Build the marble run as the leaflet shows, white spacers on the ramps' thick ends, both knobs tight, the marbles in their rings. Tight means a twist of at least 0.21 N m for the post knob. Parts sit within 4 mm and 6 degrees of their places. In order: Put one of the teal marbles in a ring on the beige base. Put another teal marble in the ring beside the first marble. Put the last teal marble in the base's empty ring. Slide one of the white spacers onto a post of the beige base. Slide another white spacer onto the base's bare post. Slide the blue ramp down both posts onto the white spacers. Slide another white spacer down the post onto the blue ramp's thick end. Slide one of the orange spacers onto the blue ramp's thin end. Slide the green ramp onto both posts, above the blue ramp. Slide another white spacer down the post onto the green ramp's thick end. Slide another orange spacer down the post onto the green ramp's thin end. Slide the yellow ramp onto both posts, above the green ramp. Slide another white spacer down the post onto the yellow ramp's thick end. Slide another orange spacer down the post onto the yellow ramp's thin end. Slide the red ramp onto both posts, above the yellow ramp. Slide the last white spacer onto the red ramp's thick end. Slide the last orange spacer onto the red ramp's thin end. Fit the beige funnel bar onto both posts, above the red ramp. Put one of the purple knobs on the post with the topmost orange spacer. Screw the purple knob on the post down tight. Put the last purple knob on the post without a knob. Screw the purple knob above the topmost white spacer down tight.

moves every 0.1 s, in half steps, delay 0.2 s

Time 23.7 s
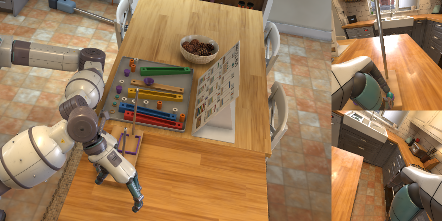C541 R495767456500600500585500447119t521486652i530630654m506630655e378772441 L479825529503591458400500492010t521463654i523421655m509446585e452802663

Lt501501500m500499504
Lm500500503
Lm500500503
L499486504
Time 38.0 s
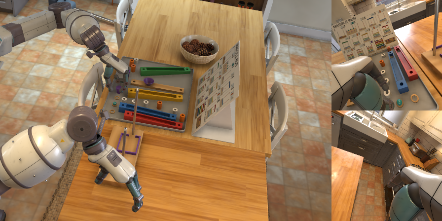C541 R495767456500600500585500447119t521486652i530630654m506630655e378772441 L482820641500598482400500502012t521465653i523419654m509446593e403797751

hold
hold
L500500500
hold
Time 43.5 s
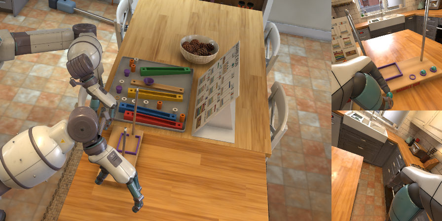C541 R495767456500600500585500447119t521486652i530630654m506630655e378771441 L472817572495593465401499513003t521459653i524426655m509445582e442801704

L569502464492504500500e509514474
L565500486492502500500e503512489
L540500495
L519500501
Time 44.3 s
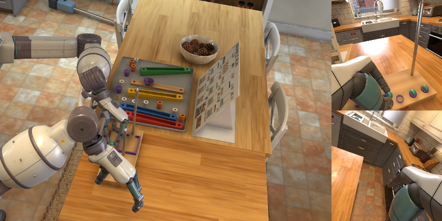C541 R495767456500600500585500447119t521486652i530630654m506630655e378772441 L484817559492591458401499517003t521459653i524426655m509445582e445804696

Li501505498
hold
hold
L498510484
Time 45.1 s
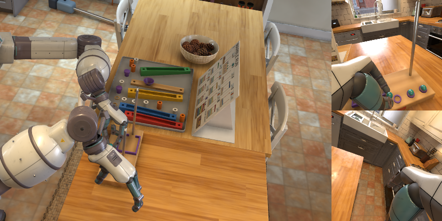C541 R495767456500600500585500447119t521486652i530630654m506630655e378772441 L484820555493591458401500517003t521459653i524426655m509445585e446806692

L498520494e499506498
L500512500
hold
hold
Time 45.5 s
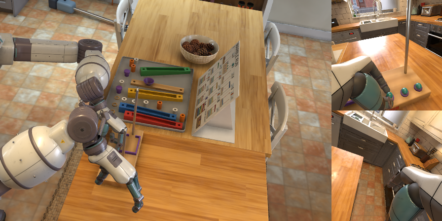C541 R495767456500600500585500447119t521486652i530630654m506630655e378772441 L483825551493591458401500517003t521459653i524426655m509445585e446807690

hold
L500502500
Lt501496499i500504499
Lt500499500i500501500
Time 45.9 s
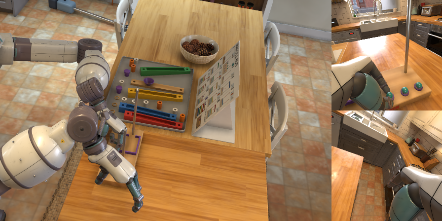C541 R495767456500600500585500447119t521486652i530630654m506630655e378772441 L483825551493591458401500517003t521459653i524426655m509445585e446807690

Lt500501500i500499500
hold
Lt500502500
Lt500502500i500499500
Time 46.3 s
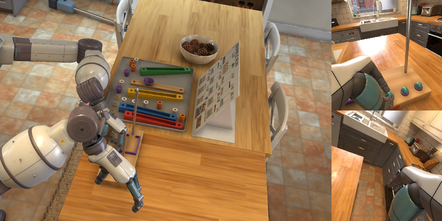C541 R495767456500600500585500447119t521486652i530630654m506630655e378772441 L483825551493591458401500517004t521459653i524424655m509445585e446807690

Lt500505500i500497500
Lt500509500i499493499m500500502
Lt500513500i499491500m500501504
Lt500511500i499493500m500502505
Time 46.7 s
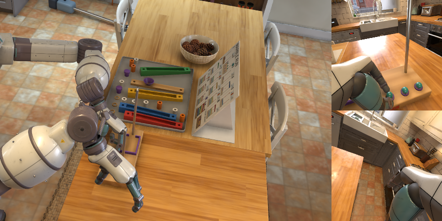C541 R495767456500600500585500447119t521486652i530630654m506630655e378772441 L483825551493591458401500517009t522463653i524421655m509445585e446807690

Lt500503500m500501504
Lt500499500m499500503
L500496500m499499502
L501476504t500498500m500499502
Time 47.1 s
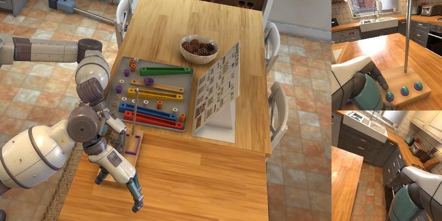C541 R495767456500600500585500447119t521486652i530630654m506630655e378772441 L483825551493591458401500517021t521471653i523414655m509447591e446807690

L495454510t500499500
L467450516
L433462519498500501500e495480520
L404480519496498501500e493490525
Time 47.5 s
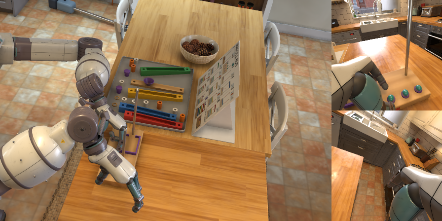C541 R495767456500600500585500447119t521486652i530630654m506630655e378772441 L481818553493591458401500517020t522470653i523414655m509446592e446804691

L396492522e493498525
L417498538497500503500e485504535
L458498558497500503500e475506559
L513494575497498503500e466506576
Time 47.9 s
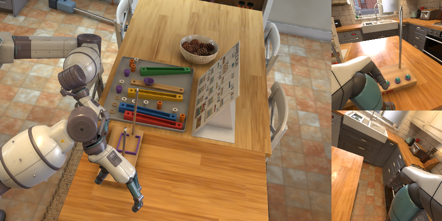C541 R495767456500600500585500447119t521486652i530630654m506630655e378772441 L462815558494589456401501515020t522470653i523414655m509446592e444804697

L557492583e461506582
L581490585496500501500e457504581
L584492584496500501500
L583492585
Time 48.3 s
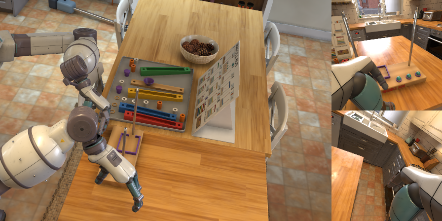C541 R495767456500600500585500447119t521486652i530630654m506630655e378772441 L470813574494588453401500514020t522470653i523414655m509446592e437805713

L583492585496498501500
L583490585e463500552
L583492585496498501500e466496547
L583490585
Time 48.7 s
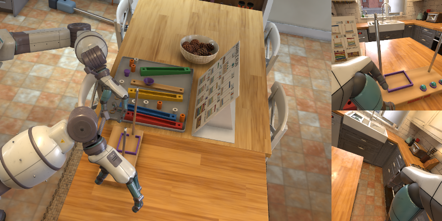C541 R495767456500600500585500447119t521486652i530630654m506630655e378772441 L487812591493587451401500514020t522470653i523414655m509446592e429806725

L583492585496498499500
L583490585
L583492585496498499500
L582492583e486494516
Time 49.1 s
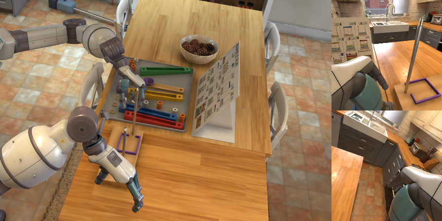C541 R495767456500600500585500447119t521486652i530630654m506630655e378772441 L504810609493586449401500513020t522470653i523414655m509446592e423805732

L582492583498496501500
L580490583498496501500
L581492585496498499500
L583494585496498499500
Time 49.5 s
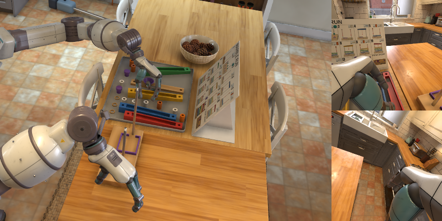C541 R495767456500600500585500447119t521486652i530630654m506630655e378771441 L520808626493585447401499512020t522470653i523414655m509446592e421805734

L585500578e508496491
L584526555498496499500e517504480
L581556529498496499500e521520471
L573578506498498501500e523530464
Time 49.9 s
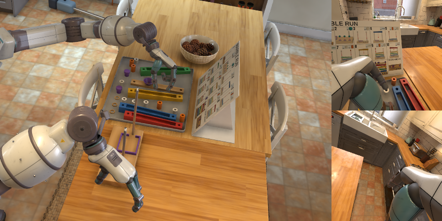C541 R495767456500600500585500447119t521486652i530630654m506630655e378772441 L537808641494583445401500511020t522470653i523414655m509446592e423805732

L561578495498498499500e521530465
L543566492
L529544494499498498500
L513522496
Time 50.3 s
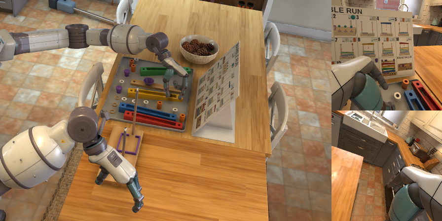C541 R496767456500600500585500447119t521486652i530630654m506630655e378771441 L551824642494582443401500511020t522470653i523414655m509446592e428810724

L505508496
hold
hold
hold
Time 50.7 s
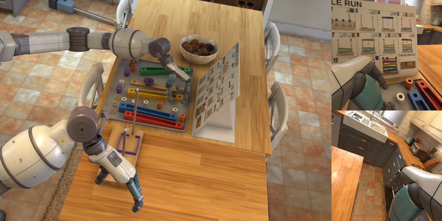C541 R495767456500600500585500447119t521486652i530630654m506630655e378771441 L552826641494582443401500510020t522470653i523414655m509446592e429812723

hold
L497508482
L494516466
L494524458
L496522466
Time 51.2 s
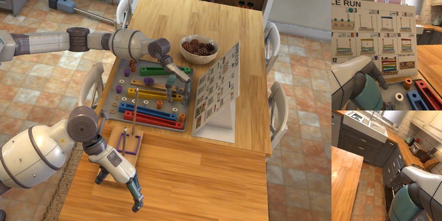C541 R495767456500600500585500447119t521486652i530630654m506630655e378771441 L552828637494582443401500510020t522470653i523414655m509446592e429813722

L496522472
L497518482
L499512490
hold
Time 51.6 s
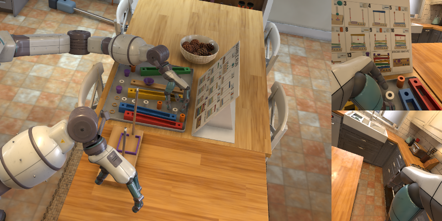C541 R495767456500600500585500447119t521486652i530630654m506630655e378771441 L551831632494582443400500510020t522470653i523414655m509446592e430815720

L500502500
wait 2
Lt499497500i500504500
Lt499495500i500505500
Li500505500
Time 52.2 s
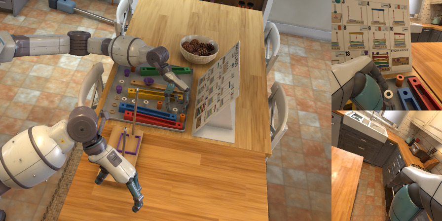C541 R495767456500600500585500447119t521486652i530630654m506630655e378771441 L551832632494582443400500510018t522469653i523416655m509446592e430815720

Lt500495500i501506500
Lt500495500i501506500
Lt500494500i501506500
Lt499494500i500505500
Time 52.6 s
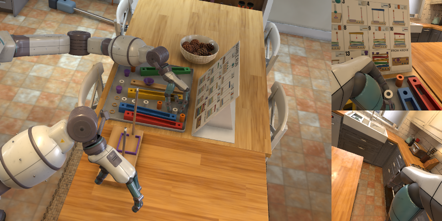C541 R495767456500600500585500447119t521486652i530630654m506630655e378771441 L551832632494582443400500510011t522466654i524422655m509446592e430815720

Lt499493499i500503500
Lt499495499i500504499
Lt499492497i501507497m500500497
Lt500491497i502509497m500501496
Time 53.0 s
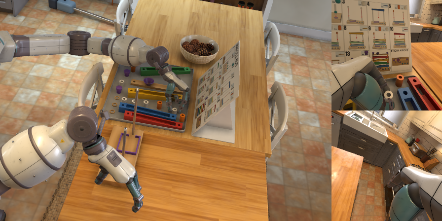C541 R495767456500600500585500447119t521486652i530630654m506630655e378771441 L551832632494582443400500510007t522463654i524425656m509446592e430815720

Lm500500496
Lt500490498i501509498m500500496
Lm500500496
Lm500500496
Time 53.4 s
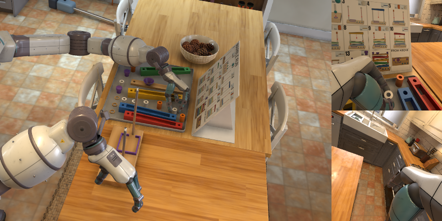C541 R495767456500600500585500447119t521486652i530630654m506630655e378771441 L551832632494582443400500510007t522463653i524426655m509446588e430815720

hold
Lm500500496
L500490500
L500466500m500500496e503480503
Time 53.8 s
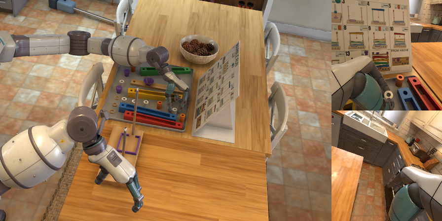C541 R495767456500600500585500447119t521486652i530630654m506630655e378771441 L551832632494582443400500510007t522463654i524426655m509446583e430815720

L502438499t500491498i501508498m500499497e508466500
L500416500500498500500t501494499i501505499m500499499e512458497
L499400498t501495499m500500502e511454495
L500392500500496500500m500500504e514448492
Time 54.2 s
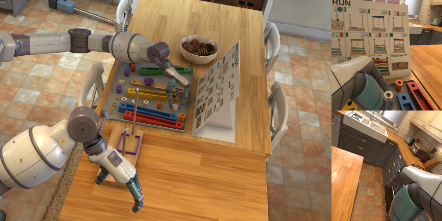C541 R495767456500600500585500447119t521486652i530630654m506630655e378771441 L551821632494582443400500509007t521462654i524425655m509445579e431810720

L502388499500496500500m500500504e514444490
L500384500500496500500e513442488
L500384500500496500500e516440483
L500384500500496500500e513438482
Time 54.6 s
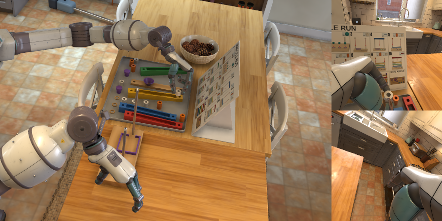C541 R495767456500600500585500447119t521486652i530630654m506630655e378772441 L551799632496582443400500507007t522462654i524425656m509445583e434799718

L496388493500496500500
L491390484502496499500
L477410463502496499500
L460438432500496500500
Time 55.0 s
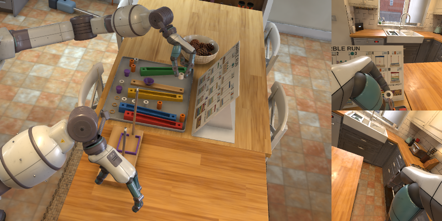C541 R495767456500600500585500447119t521486652i530630654m506630655e378772441 L550775631498582443400500504007t522462654i524425656m509445584e437787714

L446466414500494500500t501495499m500501501e504480491
L441474404t502494499i501507498e505480488
L441474404500496500500t502493498m500500499e506482484
L441478404t501492498i501508497m500499497e510482476
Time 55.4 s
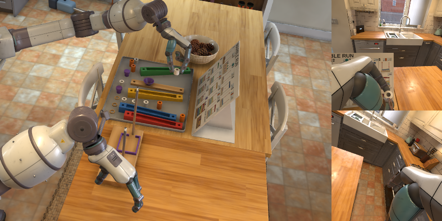C541 R495767456500600500585500447119t521486652i530630654m506630655e378771441 L541765615500582443400500500007t522463654i524425656m509446584e438781711

L441476404500496500500t501491497i501509497
L441476404500496500500t501490497m500499497
L441478403t501490498m500500497
L441478404500498500500m500500498e516474456
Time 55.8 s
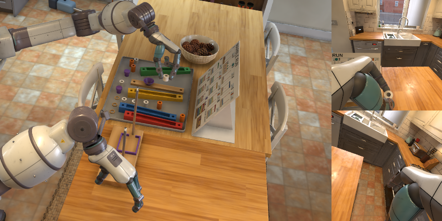C541 R495767456500600500585500447119t521486652i530630654m506630655e378772441 L529761595502582443400500497007t522462653i524426655m509444581e441777705

L441476403500496500500t501492498i501508498e514468454
L441476404t501491498e514464448
L439474405500496500500t501492498m500500499
L439478405501496502500i501508498
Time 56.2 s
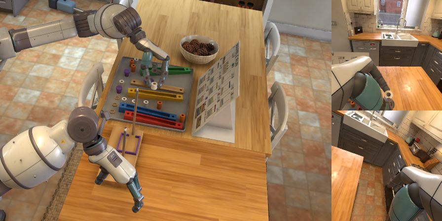C541 R495767456500600500585500447119t521486652i530630654m506630655e379772441 L515755573503582443400500495007t522462653i524425655m509444579e444771695

L441480404501496502500t501494499i501507498m500500501
L443476402500496500500t500493499i501508498e510464433
L441476403t500494499i501507498m500500502e507458429
L439474405500496500500i501506498m500500502e504456426
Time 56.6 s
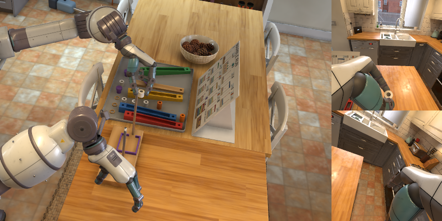C541 R495767456500600500585500447119t521486652i530630654m506630655e378771441 L505752556504582443400500492007t522463654i524425655m509445580e447765682

L447490415500496500500t501494498i501505498m500501503
L457518431500496500500
L473538458500496500500i501506498
L489544482t501495499i501505499m500500501
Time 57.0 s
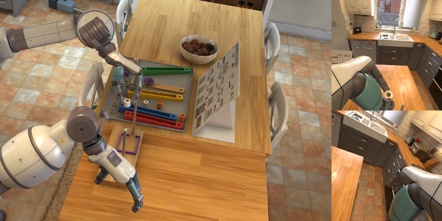C541 R495767456500600500585500447119t521486652i530630654m506630655e378771441 L494750538506582443401500489007t522462653i524425655m509445583e448759668

L499534496
Lm500500501
L500502500
hold
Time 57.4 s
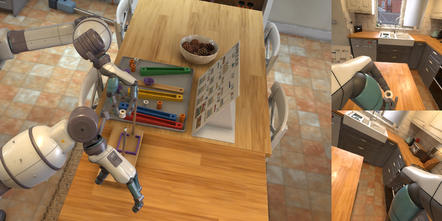C541 R495767456500600500585500447119t521486652i530630654m506630655e378771441 L493757536507582443401500488007t522462653i524425655m509446584e449762667

hold
hold
hold
hold
hold
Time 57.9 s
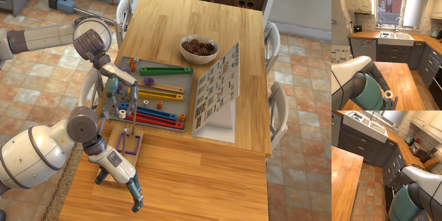C541 R495767456500600500585500447119t521486652i530630654m506630655e378771441 L492757536507582443401500488007t522462653i524425655m509446584e449762667

L507502481e500494485
L514506463e501494468
L515512456e502498464
L513518465i500506499m500500501
L508522483
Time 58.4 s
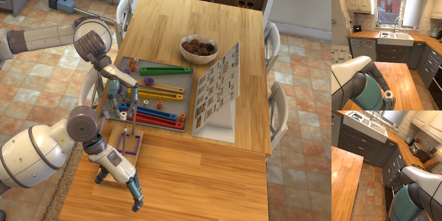C541 R495767456500600500585500447119t521486652i530630654m506630655e378772441 L494757531506582443401500488007t522462653i524425655m509446584e449761662

L503522497
L499522502
L498524501i501505498
L499536498
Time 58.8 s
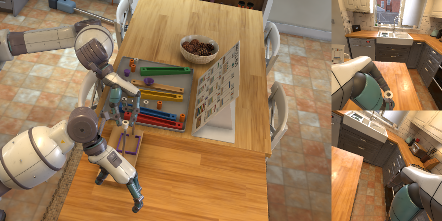C541 R495767456500600500585500447119t521486652i530630654m506630655e379772441 L496762528507582443401500488007t522463653i524425656m509446585e450764661

L501550498i501506498
L500566500t500494499i501508498m500500499e504530515
L499576502t500495499i501507498m500500498
L498580501t500496499m500500499
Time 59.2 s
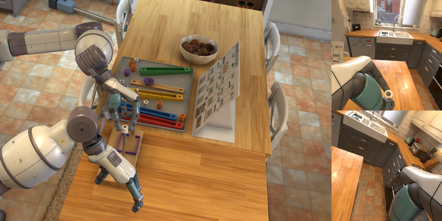C541 R495767456500600500585500447119t521486652i530630654m506630655e378772441 L496770527507582443401500488007t523462653i524424655m509446585e451769663

L498586501i501506498
L500584500t500495499i501507498e504546515
L498584501i501508498e503540512
L498582501t500494499i501509498m500500499e503544510
